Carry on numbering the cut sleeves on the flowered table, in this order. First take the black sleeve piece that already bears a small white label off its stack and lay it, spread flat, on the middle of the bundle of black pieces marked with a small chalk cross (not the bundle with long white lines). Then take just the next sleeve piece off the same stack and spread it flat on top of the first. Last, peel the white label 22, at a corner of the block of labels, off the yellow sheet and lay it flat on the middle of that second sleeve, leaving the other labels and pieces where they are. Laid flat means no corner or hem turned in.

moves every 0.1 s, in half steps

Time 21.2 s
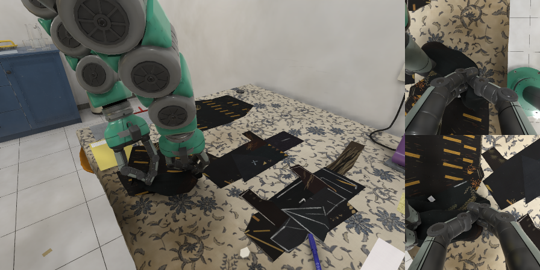C531 R492584356505592539599489514000t500502642i512500646m488512645e458471305 L469584347529592474417510445000t500500643i512501646m488491645e412470378

hold
hold
hold
hold
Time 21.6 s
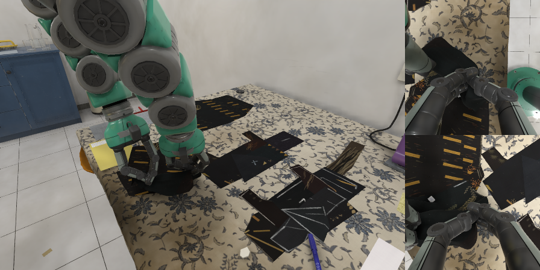C531 R492584356505592539599489514000t500502642i512500646m488511645e458471305 L469584347529592474417510445000t500500643i512501646m488491645e412470378

R516482509 L516482509
R533462519t500517489 L532462521
R547448528 L546446530
R555444534 L552442535
